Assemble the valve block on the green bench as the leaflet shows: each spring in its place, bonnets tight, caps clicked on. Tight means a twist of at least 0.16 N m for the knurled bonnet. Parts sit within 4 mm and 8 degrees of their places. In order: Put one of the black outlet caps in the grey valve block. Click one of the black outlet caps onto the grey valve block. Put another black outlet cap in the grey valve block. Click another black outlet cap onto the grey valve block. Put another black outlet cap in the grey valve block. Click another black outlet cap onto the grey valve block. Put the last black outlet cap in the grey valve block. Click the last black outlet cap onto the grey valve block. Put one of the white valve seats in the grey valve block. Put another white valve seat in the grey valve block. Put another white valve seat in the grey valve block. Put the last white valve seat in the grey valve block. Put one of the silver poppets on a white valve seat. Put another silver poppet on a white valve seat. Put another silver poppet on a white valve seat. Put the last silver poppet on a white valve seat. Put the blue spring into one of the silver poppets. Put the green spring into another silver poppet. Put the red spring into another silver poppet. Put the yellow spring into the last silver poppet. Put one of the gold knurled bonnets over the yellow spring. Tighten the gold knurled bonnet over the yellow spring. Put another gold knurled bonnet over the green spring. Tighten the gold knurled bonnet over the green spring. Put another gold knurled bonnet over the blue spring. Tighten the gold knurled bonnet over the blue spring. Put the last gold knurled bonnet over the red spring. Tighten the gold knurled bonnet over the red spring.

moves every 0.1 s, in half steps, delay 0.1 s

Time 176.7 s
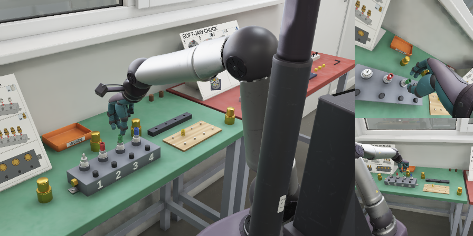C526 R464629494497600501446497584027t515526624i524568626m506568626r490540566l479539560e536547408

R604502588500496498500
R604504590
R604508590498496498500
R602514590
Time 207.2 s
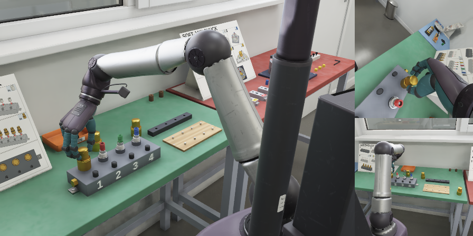C526 R439637470500600501453501412033t515523625i524570625m507571625r490540566l479539560e519558445

R502498502498366500500e412588538
R502498500498368500500
R502496500498402498500
R502496500498444498500
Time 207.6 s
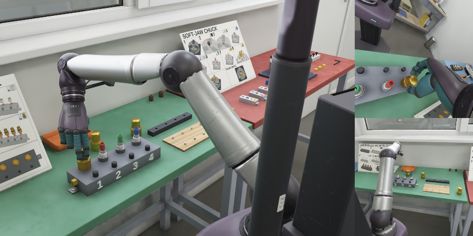C526 R439637470500600501528501404033t515523625i524570625m507571625r490540566l479539560e505572453

R504496500
hold
hold
hold
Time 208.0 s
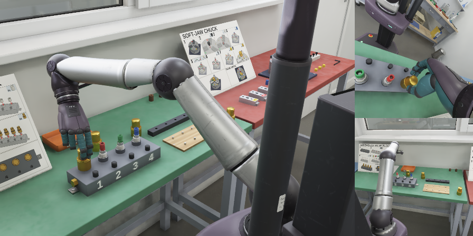C526 R439636470501600500543500410033t515523625i524570625m507571625r490540566l479539560e501576453

Rt500507500i500495500m500495500
R502498500500502502500
R502498500500506502500t500507499i500495500m500495500
R502498498500512500500t500501499i500495500m500495500
R504498498500522500500i500495500m500499500
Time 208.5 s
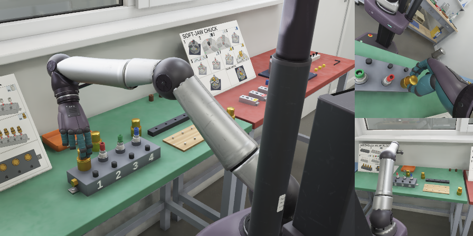C526 R439636470500600500542500409024t515527625i524566625m507567626r490540566l479539560e501576453

R504498500500536500500t500506499i500499500m499498499
R504498500500558502500t501513497i499499499m499497498r500501498l500501498
R502498500500582500500t502515497i499498499m500496498r500500497l501500497
R502498498500606500500i499496498m500495498r500500497l501500497e564434476
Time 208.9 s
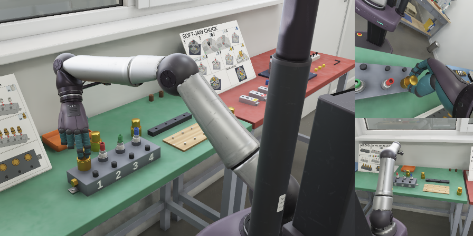C526 R439637470500600500524500403023t514527625i524564626m506565625r490540566l479539559e504573454

R502498498500622500500t503514496i499495498r500500497l501501497
R502496498500632502500m500494498r500500497l501501497
R502496498500636502500r500500497
R502496498500636502500t503513497r500501497l500500498
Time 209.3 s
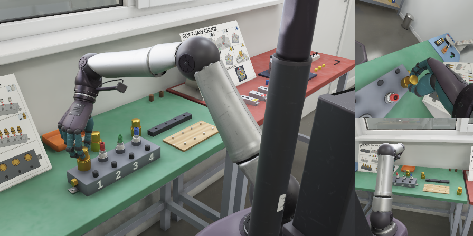C526 R439637470501600500459501409021t514528624i524564625m506565625r490540561l479540555e516561448

R504496500500636502500e570440408
R504498500502634502500r500501497l500500498
R504498500502632500500
R504498500502618500500
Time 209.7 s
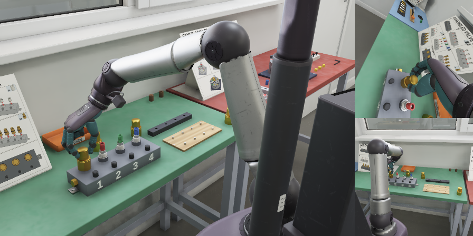C526 R439637470501600500406501467021t515528624i524565625m506565625r490541558l479540553e528550434

R504498498502604502500i499494499r500501499l500501499
R502498498502594502500
R502498498502590502500
R502498498502588500500
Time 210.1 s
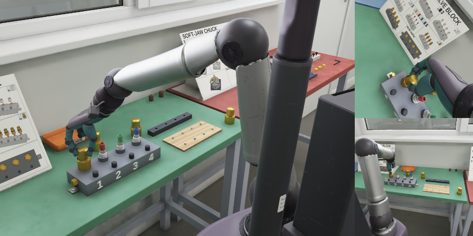C526 R439637470501600499405501531021t515529624i524566625m507566625r490542556l478541551e533547421

R502498500502590500500e454522400
R502498500502602498500
R502498500502618498500
R502496500504630498500
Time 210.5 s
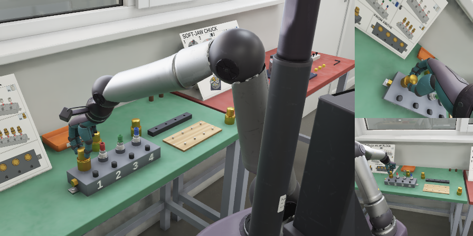C526 R439637470500600498434501576021t516529624i524565625m507565625r490542556l478541551e527550406

R502496500504636498500
R502496500504636498500
R502496500502636498500
R502498500502636498500
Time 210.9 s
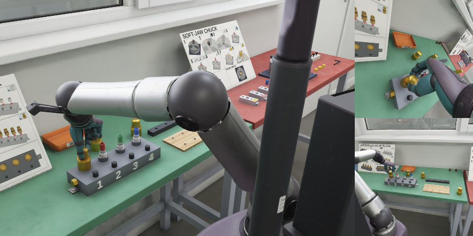C526 R439637470499600499506501600021t516529625i524565625m507565625r490542556l478541551e509564389

R504498500500636498500
R504498500500636498500
R504498500498634498500
R504498500498600498500t500513496m500495498r499501499l500501500
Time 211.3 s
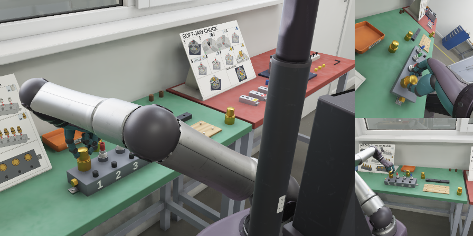C526 R439637470499600501576501565022t516528625i524565625m507565625r490542556l478541551e490581395

R504498500498556498500
R504498498498520498500
hold
Rt503513497
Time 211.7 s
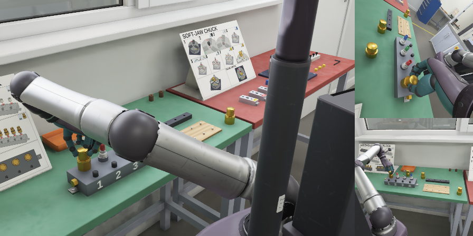C526 R439637470500600501597500526022t514528624i524564625m507565625r489543556l478542551e483588406

hold
R504496498498494500500t502508498i499497499m500497499
R504496498500482500500t500502500i500499500m500499500
R504498498500458500500t499498500i500502500m500502500e514486456
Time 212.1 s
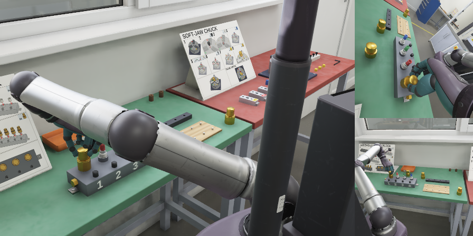C526 R439637470500600500596500526022t515528624i524564625m507565625r489543556l478542551e483588406

R504498500500422500500t499497500i500504500m500504500
R502498498500390500500t499496500i500505500m500505500
R504496498500372500500
R504496498502366500500r500499501l500499501
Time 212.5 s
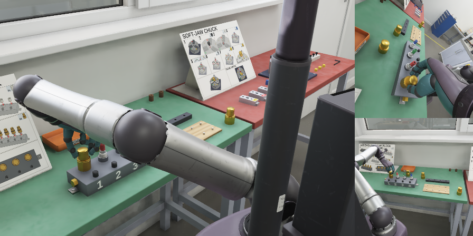C526 R439637470500600499580501560030t514524625i524568625m507569625r489543556l478542551e488582396

R502498500502364500500t500500499r500499502l500500503
R502498498502364500500r500498506l500499504
R502498498502364500500t501501500r500499504l501497504
R502500496502368502500r501498504l501498505
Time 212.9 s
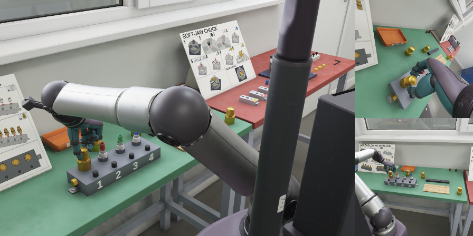C526 R439637470500600499513501599032t514523624i524570626m507570625r490541559l478541554e506566389

R502500498500372502500r501498503
R500500498500378502500r500499503
R500496500502390502500l501500501
R502494500502400504500
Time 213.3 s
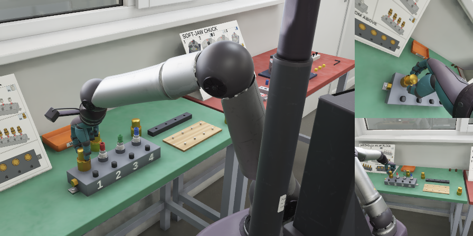C526 R439638470502600499441502581032t515523625i524570626m507570625r490539564l478539559e524551403

R502492500500408504500r500501501l500500501
R502492500500408504500r500501501e528494580
R500492500500408504500r500501501
R500494500500404504500
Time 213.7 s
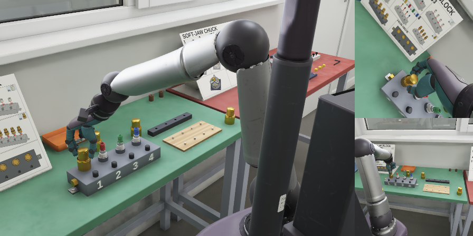C526 R439637470502600500407502537032t515523625i524570626m507570625r490540565l478539560e533547420

R500496500498392502500
R500496500498378502500
R500496500496368502500
R500496500496364502500e434554592
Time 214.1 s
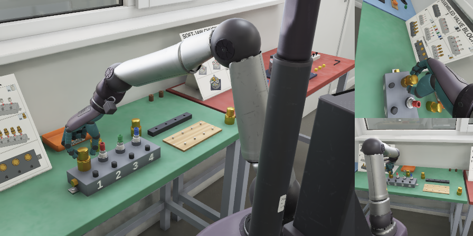C526 R439637470502600501403502476032t515523625i524570626m507570625r490540566l478539560e530549433

R502496500496364502500
R502496500496364502500
R504498500498364500500
R504498502498364500500e412588552
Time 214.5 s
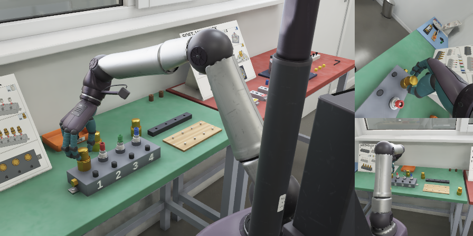C526 R439637470500600501449501414032t515523625i524570626m507570625r490540566l478539560e519559447

R504498502498366500500
R502498500498376498500
R502498500498414498500
hold
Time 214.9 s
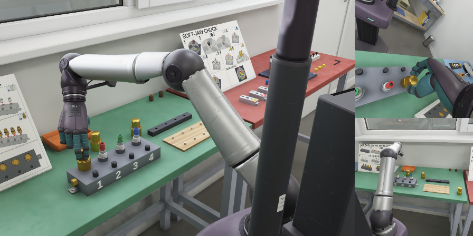C526 R439637470499600500525501403032t515523625i524570626m507570625r490540566l478539560e505573454

hold
R504498500
hold
Rt500502500i500498500m500499500
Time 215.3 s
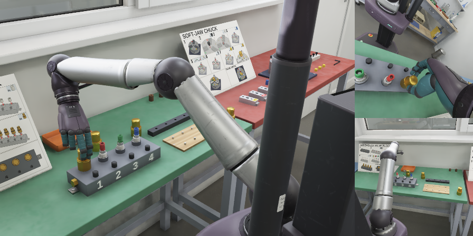C526 R439637470500600500543500410032t515523625i524570626m507570625r490540566l478539560e501576454

Rt500506500i500494500m500495500
hold
R502498500500504500500t500501500i500494500m500495500
R502498498500508500500i500494500
R502498500500518500500t500505499i500498499m499498499
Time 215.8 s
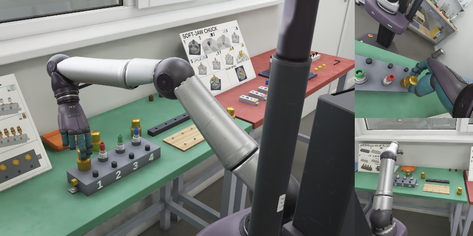C526 R439637470500600500543500410024t515526625i524565626m507566626r490540566l478539560e501576454

R504498500500530500500t501511497i499497498m499497498r500500499l501500498
R504500500500550500500t501516496i499495498m500495498r500500497
R504498498500572500500l501500497
R502498498500596502500t503513497r500500497e558438480
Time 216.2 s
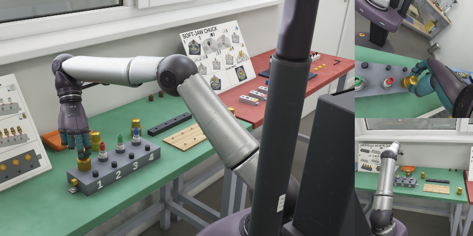C526 R439637470501600500527500404022t514528624i524564625m506565625r490540564l479539558e504574455

R502498498500616502500i498494498r500500497l501500497
R502498498500630502500r500500497
R502498500500636500500m499495498r500500497l500500498
R502498500500636500500r500501497l500500498
